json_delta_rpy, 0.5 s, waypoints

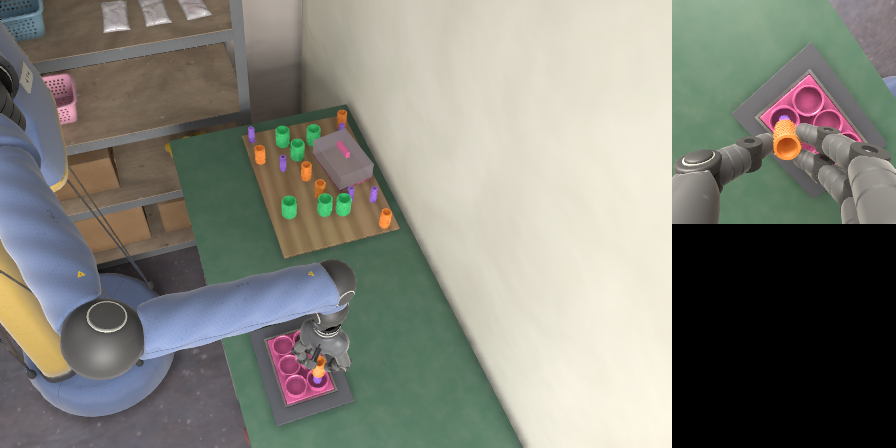R 596 -744 993, -4 1 -100, -68 73 3, 20, tips 0 -21 176, 15 22 178, -15 21 177. Camera 335 -1280 2363, 26 53 -81, 92 -38 5

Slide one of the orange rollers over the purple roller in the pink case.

{"arm": {"position": {"x": -0.5, "y": 0.0, "z": -44.2}, "grip": 0.03, "thumb": {"thumb_x": 0.0, "thumb_y": 20.8, "thumb_z": -8.9}, "index": {"index_x": 0.0, "index_y": -16.9, "index_z": -6.1}, "middle": {"middle_x": 0.0, "middle_y": -16.0, "middle_z": -6.0}}}
